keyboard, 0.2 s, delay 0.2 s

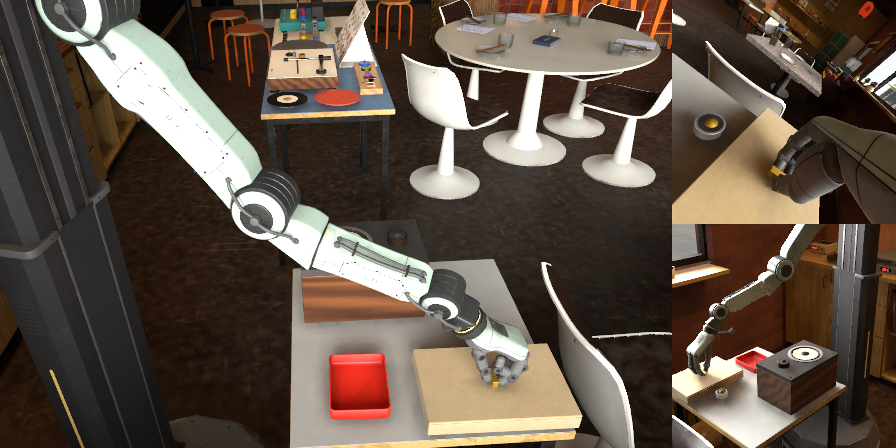R 294 874 794, 0 100 0, 100 0 5, 6, tips 20 45 149, 31 70 150, 8 70 150, -13 52 67. Base. Camera 942, -1 54 84, 100 2 0

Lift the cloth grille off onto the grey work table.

> x6 thumb -1 -12 5 index 1 5 3 middle 1 6 3
